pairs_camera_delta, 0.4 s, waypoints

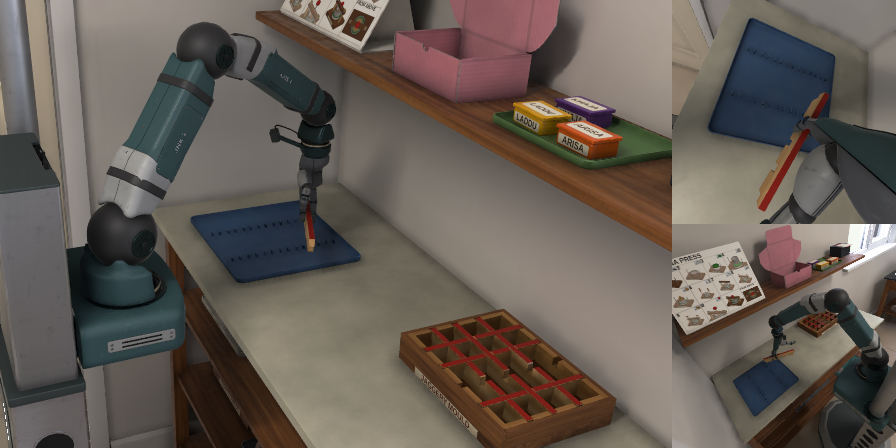R -67 -16 1804, -7 98 -21, 0 21 98, 96, tips 15 -36 107, 24 130 107, 2 130 109. Base. Camera 908, 5 -90 -42

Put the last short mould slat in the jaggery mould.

position x=+64 y=+40 z=-84 rotation rx=-0.6 ry=+12.8 rz=+5.9 thumb thumb_x=+1 thumb_y=+0 thumb_z=+0 index index_x=-15 index_y=+1 index_z=-4 middle middle_x=+14 middle_y=-4 middle_z=+1 | base forward=+0 left=+0 turn_left=+0.0
